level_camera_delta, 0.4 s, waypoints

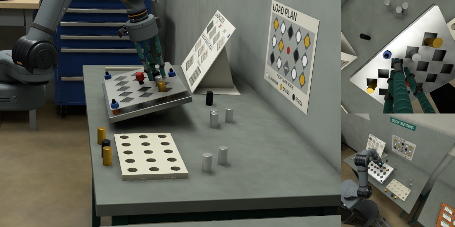R -27 522 1883, 31 95 9, 23 2 -97, 35. Base. Camera 1483, 2 33 94, 100 -5 0

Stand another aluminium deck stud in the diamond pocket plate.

R495484498500500500500 B500500500
